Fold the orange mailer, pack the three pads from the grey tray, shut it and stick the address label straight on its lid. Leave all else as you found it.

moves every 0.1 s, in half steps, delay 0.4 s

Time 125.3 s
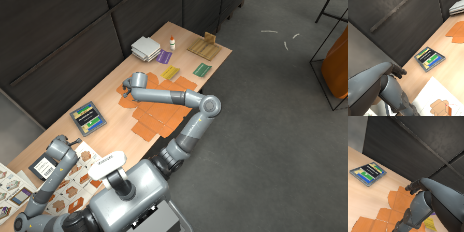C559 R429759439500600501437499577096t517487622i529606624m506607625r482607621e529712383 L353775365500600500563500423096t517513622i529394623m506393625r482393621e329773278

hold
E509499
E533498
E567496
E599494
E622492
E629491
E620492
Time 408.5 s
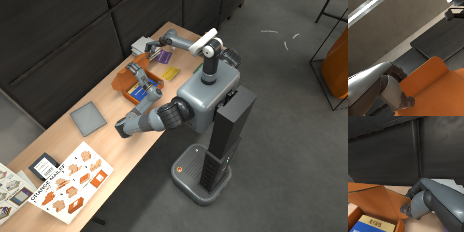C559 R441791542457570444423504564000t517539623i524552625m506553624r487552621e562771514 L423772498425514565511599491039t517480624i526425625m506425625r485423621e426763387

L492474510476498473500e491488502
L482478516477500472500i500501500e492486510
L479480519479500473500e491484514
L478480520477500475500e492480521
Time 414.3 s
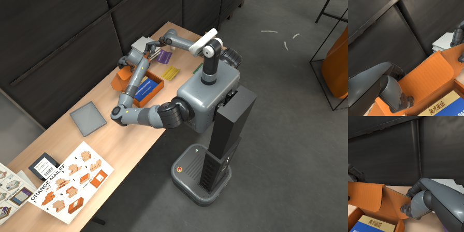C559 R441791542456570444423504564000t517539623i524553625m506553624r487552620e562771514 L415783506496600503576505436045t517483623i526422624m506421624r484420621e422752399

L504458496t500499500i500501500m500501500r500501500
L506434495t500490501i500504500m500503500r501507500
L506418492501500499500t500489501m500502500r500499500
L491426478506500492500t500489501r500498500
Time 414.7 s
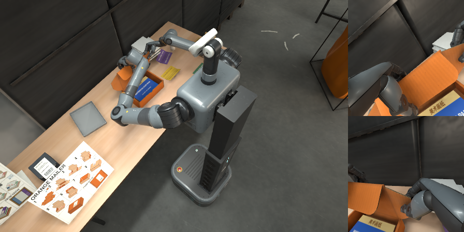C559 R441791542457570444423504564000t517539623i524553625m506553624r487553620e562771514 L415782506496600503576505436064t517499623i527419625m506419625r484418621e422752399

L472444463512500486500t500491500i500504500m500502500r500498500
L453470451518500481500t500498500i500497500m500499500
L441492443524500476500t500499500i500500499m500501500r500503500e492516413
L438504440525500474500t500500499i500498500e498518405
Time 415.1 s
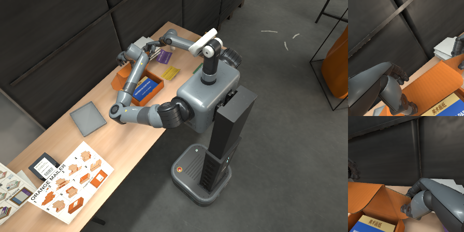C559 R441791542457570444423504564000t517540623i524553625m506554624r487553620e562771514 L416770505497600504576505436055t517493624i526421625m506420625r485422621e421748400

L439508442525500474500t500498500i500501500m500502500r500503500
L442518445524500473500t500496499i500502500
L445530447524498473500t500498500m500502500r500502500
L446542449525498474500t500497500i500502500r500502500
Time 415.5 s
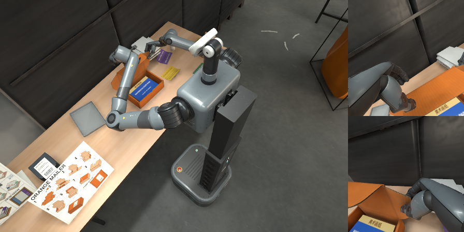C559 R441791542457570444423504564000t517539623i524553625m506554624r487553620e562771514 L408762496510598516577503436049t517486624i526421625m506420625r484420621e418750387

L449550449524500476500t500491499i500505499m500503499r500503500
L453552454522500477500t500499500i500501500m500501500
L457550458521498478500t500494499i500504500m500503500r500502500
L468538467517498482500t500502501i500500501m500501501
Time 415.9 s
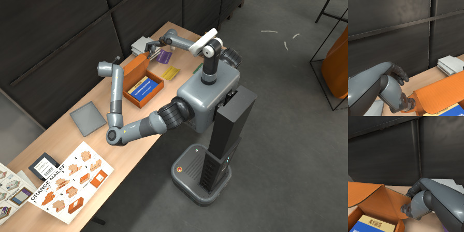C559 R441791542457570444423504564000t517539623i524553625m506554624r487553620e562771514 L396766485529589534577499436044t517483623i526423624m506422625r485422621e421755369

L478526479511500488500t500498500i500501500m500501500
L491512490t500502500i500499500
Lt500501500m500501500
hold
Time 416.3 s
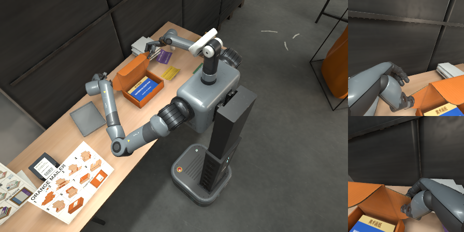C559 R441791542457570444423504564000t517539623i524553625m506554624r487553620e562771514 L386776476544576548577496436037t517479623i526426624m506425624r485425621e427760359

L500500500
Rt505528487m500496498 L501502499500498500500
L514510501499490496500
L525520504497482494500r500502500
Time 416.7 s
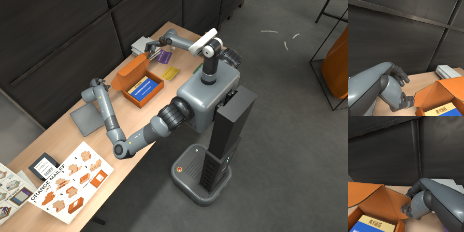C559 R441791542457570444423504564000t517539623i524553625m506554624r487553620e562771514 L383779473548571552576495435036t517479623i526427624m506426625r485426621e428762357

L529528514499486496500t500496500i500502500m500502500
L527534524t500498500r500503500
L524536530t500497500
L520536528t500492498i500505499m500503499r501506500
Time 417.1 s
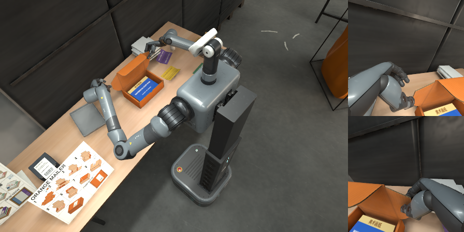C559 R441791542457570444423504564000t517539623i524553625m506553624r487553620e562771514 L385781473547570554579493440037t517480623i526426624m506427625r485426621e429763357

L517528522t500496500i500504500m500505500
L512520516t500497500i500504500m500505500r501506500
L507510507t500499501i500503501m500504500r500505500
Lt500498500i500504500m500505500
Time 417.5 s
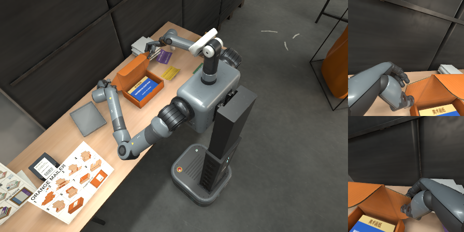C559 R441791542457570444423504564000t517539623i524553625m506553624r487553620e562771514 L391788479545570555582492443032t517477623i526428624m506428625r485429621e432767358

Lt500497500i500504500
Lt500497500i500505500m500505500r500504500
Lt500497500i500504500m500505500r501506500
Lt500497500i500505500m500505500
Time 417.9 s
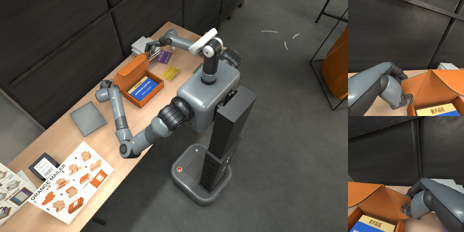C559 R441791542457570444423504564000t517539623i524553625m506553624r487553620e562771514 L393792481545570555582492443022t517473623i525433625m506434624r486436621e433770361

L500500500t500496500i500505500m500505500r501506499
Li500505500m500505500r501506499
Lt500496500i500505500m500505500r500501500
Lt500496500i499505500m500505500
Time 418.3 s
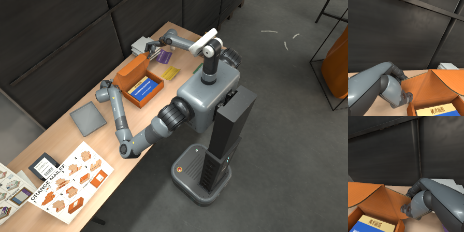C559 R441791542457570444423504564000t517539623i524553625m506553624r487553620e562771514 L393792481545570556582492443013t517469623i525439625m506440625r486441621e433770361

Lt500496500i500505500m500502500
Lt500496500m500500499
Lt500494498i500504498m500503498r500502499
Lt502483493i499510495m500507497r500503499
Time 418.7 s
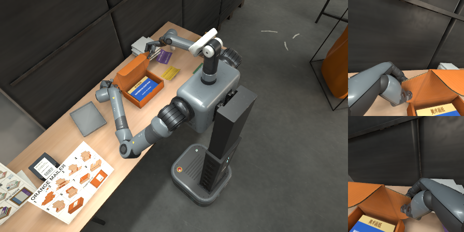C559 R441791542457570444423504564000t517539623i524553625m506553624r487553620e562771514 L393792481545570556582492443003t517465623i524444625m506445625r487445621e433770361

Lt503474487i499516492m500510495r500504498
Lt504473487i499516492r500503499
Lt504474488m500510495r500503499
Li499516493
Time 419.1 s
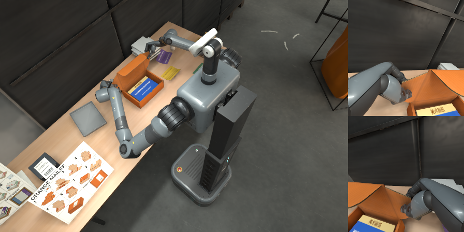C559 R441791542457570444423504564000t517539623i524553625m506553624r487553620e562771514 L393792481545570556582492443000t517463624i524447625m506446625r487444621e433770361

hold
hold
L500498497
hold
hold
Rt506528487
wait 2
R505500493497514497500 L507498496500486497500
R509500489493526495500 L513498494497474494500
R511498485492530497500 L519498491499472493500
R509498484492532497500 L522498494499472493500
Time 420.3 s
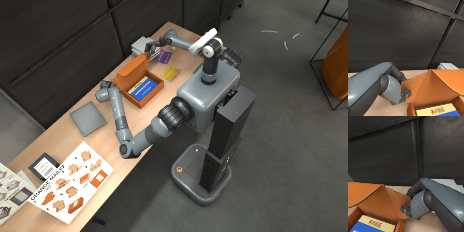C559 R441791542457570444423504564000t517539623i524553625m506553624r487553620e562771514 L393792481545570556582492443000t517461623i524448624m506447624r487447620e433770360

R507498483492532497500 L521500497500470492500
R505500482492532497500 L520500498502470493500
R503500479492532500500 L523500501502470493500
R501500477490532501500 L524500503503470492500e535528515
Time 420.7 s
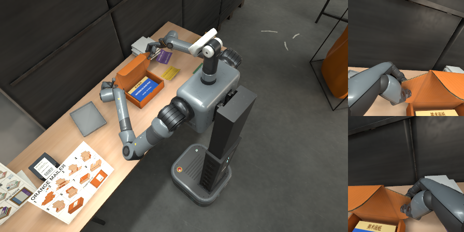C559 R442791540450569448434508575000t517539623i524553625m506553624r487553620e565774511 L394792480538569561589489456000t516462623i524448624m506447624r487446620e438774359

R500500476491532502500 L525502504503470492500
R499500474491532502500m500497499r500497499 L525502507505470493500
R497500473493532504500 L526502508506472495500
R497502473494532505500 L528504510507472496500t505474488m500508497
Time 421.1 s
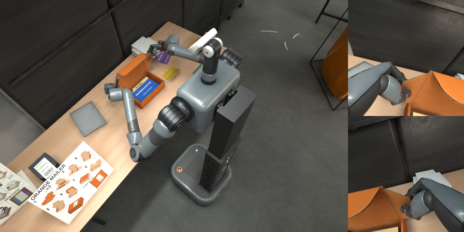C559 R444791538440568458454513588000t517539623i524553625m506553624r487553620e566779504 L397791479527568569596485477000t516461623i524448624m506447624r487447620e445780360

R496502471495530507500e490524453 L529506509509472498500
R497504470497530511500e491524449 L531508510510472499500
R496504469498530513500 L532508512511472501500
R495506467497530511500 L533510513511474501500e546518521
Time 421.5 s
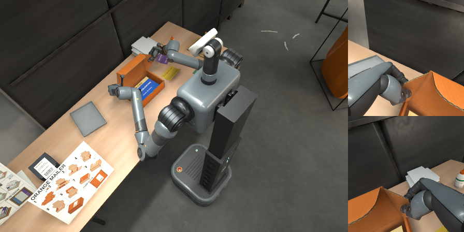C559 R444791535430566471476518596000t517539623i524553625m506553624r487552619e565786495 L400791479513565575598481500000t517462623i524448625m506448624r487448620e453786364

R490506468497528511500 L530510516513474499500
R489506470496528514500e487510461 L530510519514474498500
R488506468495528515500e491504478 L531510520513476496500e526508523
R485506468494526514500e488502489 L531512523513476496500e506502516
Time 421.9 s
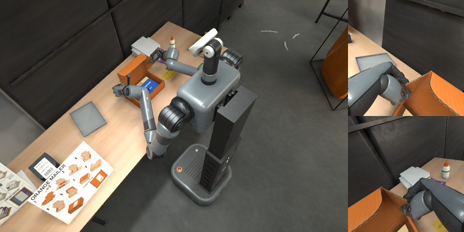C559 R445791531422561488499518598000t517539623i524554625m506554624r487552619e563791484 L404791479494560580596481521000t517462623i524447625m506447624r487448620e464791368

R482508468492526515500i498479491m500493498r500497499e485502495 L531514523516478497500i498519491m500512495e502500514
R482508465493524517500e488500495 L533516522517480498500t503474488i499518492m500512495e512504513
R489514467498516518500e502502487 L533520516517490501500
R495518467500506521500t503528487i498479491m500489495r500497499e518504481 L532526509517500504500
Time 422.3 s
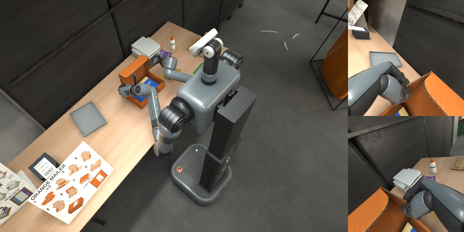C559 R446792526417555507521519596000t518540623i524555625m506556624r487553620e561793475 L408792479475554581589480541000t517462623i524446625m506445625r487447620e472794373

R500522470502498520500 L531528504515508505500
R503524473502492517500 L528530502515512505500
R501526477504488513500 L523532501512514505500
R501528480505484512500 L520534501508516506500e518498463
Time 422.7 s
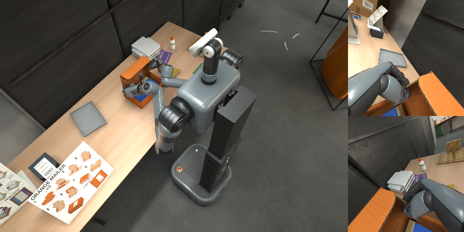C559 R445793523416547526539522589000t517540623i524556626m506557625r487555620e559794474 L412794480458545579580478555000t517461622i524445625m506444625r487446620e474794375

R505530485508482509500e541498492 L518536500505518509500e527498465
R506532486510482508500e538500479 L514538498502520509500e526498466
R505530490510482505500e535500476 L510536496501520507500e509496465
R503528495510482502500e531498480 L507534496500518508500
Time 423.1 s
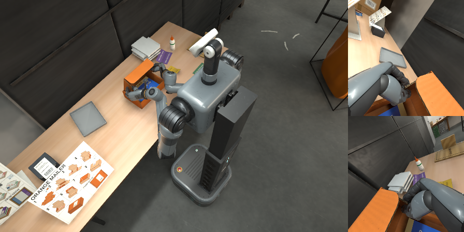C559 R449796519412535531539520590000t516540623i524556626m506558626r487556621e566794471 L415797477455534582582480553000t516461622i524445625m506443626r487445621e476794368

R499522496506486500500e519498488 L505528503498514504500
hold
hold
hold
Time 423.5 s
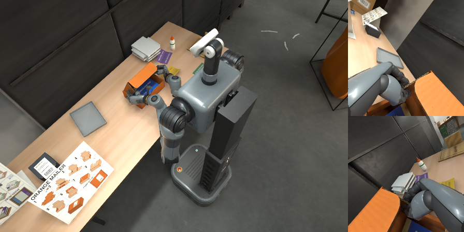C559 R452800518408527528532512594000t515541623i524556626m506558626r487556621e574794467 L417801474457526586588488547000t516461622i524445625m506443626r487445621e481794361

Lt502487495i499510496m500507497r500502499
Lt500499500i500501500m500501500r500501500
Lt500501500i500499500m500499500r500499500
Lt500501500i500499500m500498500r500498500
L500510506t500501499i500499499m500498499r500497500
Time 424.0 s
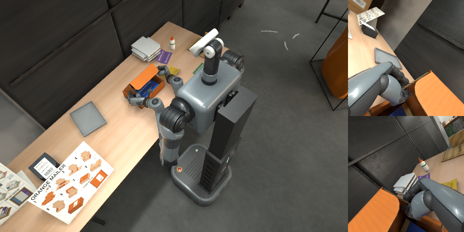C559 R453802518406524526528508596000t515541623i524556626m506557626r487556621e576794466 L417802473459524588589492544000t516461622i524445625m506443626r487445621e480793358

Lt500501499i500499499m500498499r500496500
Lt500509500i501489499m500491499r499492500
R492510494496494496500 Lt500515501i501486499m500490499r499492500
Lt501511501i501487498m500488498r499491500
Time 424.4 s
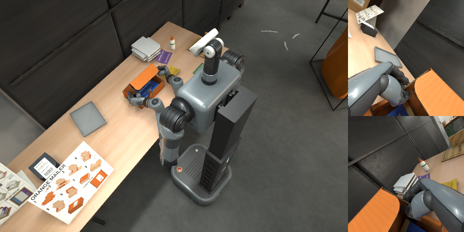C559 R453802518406524525528509596000t515541623i524555626m506557626r487556621e576794465 L418803474460525588590491543006t516464623i525441626m506441627r487444621e480793358

Lt501505501i500495499m500491498r499493500
Li500502500m500498499
Lm500502501
L506498495m500504501
